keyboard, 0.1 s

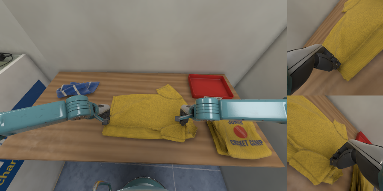R 192 523 264, -1 98 -21, 7 21 98, 0, tips 15 40 124, 21 48 125, 4 48 125. L -186 528 269, -3 98 -21, -17 -21 -96, 0, tips 14 -47 123, 22 -48 125, 4 -46 124. Base. Head 0 50. Camera 580, 0 77 64, 100 0 0

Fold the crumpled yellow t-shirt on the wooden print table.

R> f6 w3 L> f6 w2
